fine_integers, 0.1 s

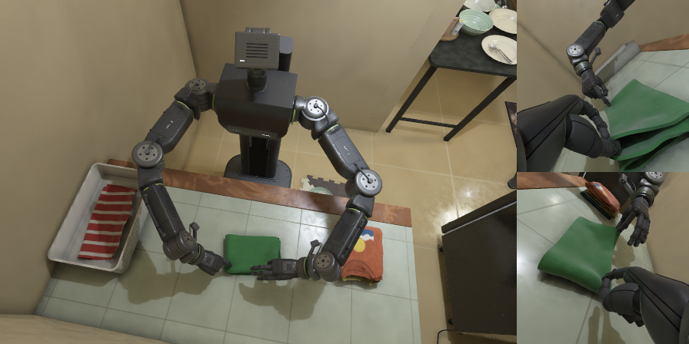R 612 -35 892, -1 -6 -100, 17 98 -6, 0, tips 28 66 79, 24 92 102, 4 34 54, -9 31 50, -19 31 46. L 595 162 920, 5 -34 -94, -15 93 -34, 37, tips 18 -23 106, 17 -33 90, 3 -113 99, -13 -108 94, -28 -97 79. Base. Camera 760 122 1909, -46 -7 -89, -18 98 2
61187,-3486,89250,-2633,-31258,873,0,2794,6579,7919,2411,9242,10185,448,3368,5405,-852,3139,4971,-1875,3124,4565,59501,16153,92014,-2447,30596,-5445,3668,1787,-2329,10603,1695,-3260,9021,347,-11253,9865,-1262,-10846,9361,-2819,-9694,7902,0,0,0

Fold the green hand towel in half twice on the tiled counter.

61171,-3502,89248,-2634,-31257,875,0,2747,6627,7947,2405,9193,10186,445,3369,5396,-855,3146,4958,-1863,3124,4559,59709,16291,91321,-2233,30648,-5360,2209,1759,-2924,10465,1682,-2818,8597,350,-11249,9870,-1265,-10820,9415,-2814,-9741,7923,-16,8,-1
